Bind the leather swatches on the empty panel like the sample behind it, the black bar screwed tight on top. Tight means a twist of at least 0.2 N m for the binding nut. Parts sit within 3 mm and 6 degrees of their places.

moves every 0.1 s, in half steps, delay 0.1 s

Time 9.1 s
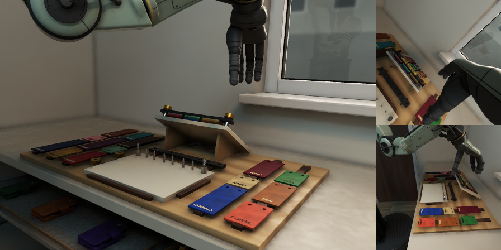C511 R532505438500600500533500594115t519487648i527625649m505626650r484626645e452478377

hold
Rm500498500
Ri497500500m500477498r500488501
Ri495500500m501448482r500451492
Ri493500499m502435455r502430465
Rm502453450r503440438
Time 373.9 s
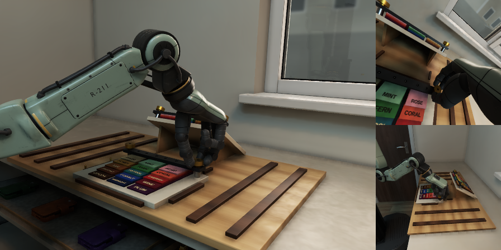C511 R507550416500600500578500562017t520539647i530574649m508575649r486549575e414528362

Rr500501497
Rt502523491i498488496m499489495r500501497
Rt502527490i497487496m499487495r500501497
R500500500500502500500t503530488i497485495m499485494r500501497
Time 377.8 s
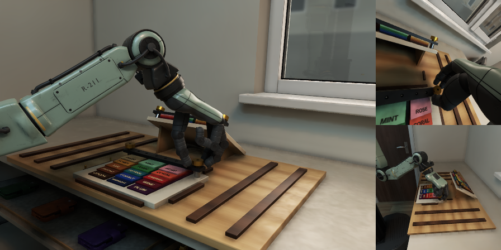C511 R507550416500600500596500530027t518533648i531579649m507580650r486549572e411528363

Ri500501501r500500505
Rr500500503
R500494500t500496500i500504500m500504500
R500484500t500495500i500505500m500505500r500500501
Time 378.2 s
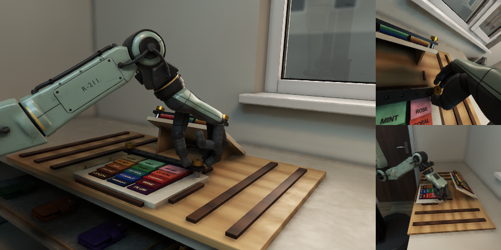C511 R507550416500600500596500530029t519532648i531580650m508581650r486549579e411528363

R500470497500498500500
R499460492500496500500
R501458487500488500500
R502464483500478500500
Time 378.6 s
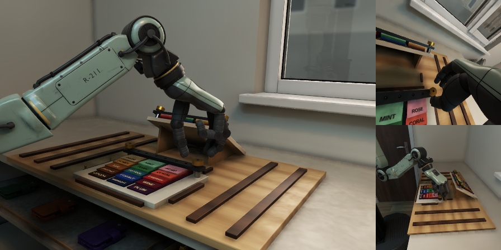C511 R507543415500600500595500532039t519527648i531585650m508585650r486549579e413528364

R503470479499470501500
R503476476499466501500
R503480473500466500500
R503482473500466500500
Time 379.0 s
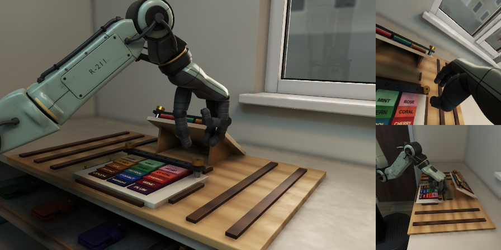C511 R507536410500600500585500553039t519527648i531585650m508585650r486549579e417527363

R501482474500466500500
R501484474501468501500
R503486476500472503500
R503486479499478501500
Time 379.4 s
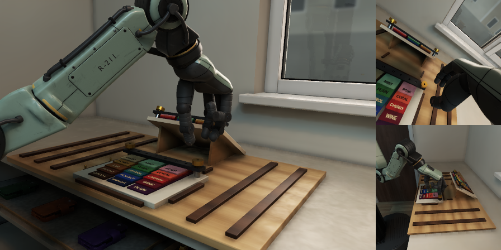C511 R508533404500600501569499573039t519527648i531585650m508585650r486549579e422526361

R502490483500484500500
R501492487500488500500
R499492489499492501500
R501496493
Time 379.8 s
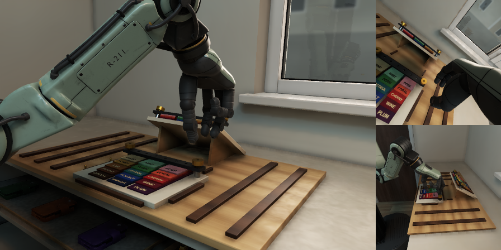C511 R508530401500600500559500580039t519527648i531585650m508585650r486549579e426525360

R500498497500498500500
hold
R500500500
hold
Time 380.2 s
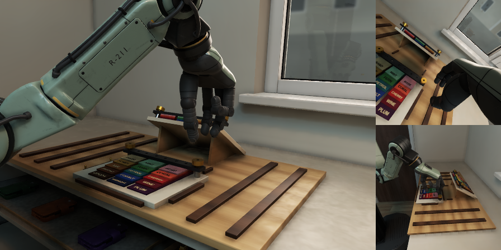C511 R508530400500600500558500581039t519527648i531585650m508585650r486549579e427524359

hold
hold
hold
hold
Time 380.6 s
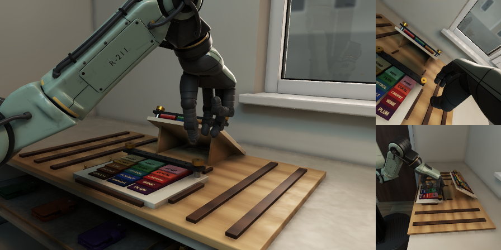C511 R508530400500600500558500581039t519527648i531585650m508585650r486549579e427524359

hold
hold
hold
hold
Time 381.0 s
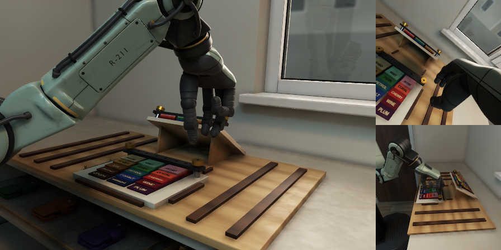C511 R508530400500600500558500581039t519527648i531585650m508585650r486549579e427524359

done
